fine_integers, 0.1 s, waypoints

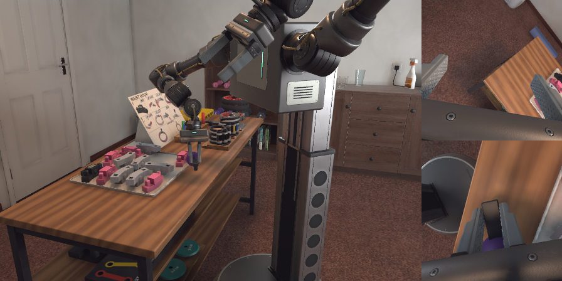R 285 -159 94, 8 37 -92, 98 -21 0, 22. L 420 378 521, 73 -16 -66, -3 -98 21, 110. Base. Camera 698 1062 597, -35 -88 -31, -93 37 0
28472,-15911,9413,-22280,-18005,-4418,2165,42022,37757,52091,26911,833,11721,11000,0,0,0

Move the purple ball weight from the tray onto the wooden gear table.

27911,-15554,4790,-22196,-18076,-4374,0,41996,37541,52137,26905,820,11734,11000,-30,0,-1
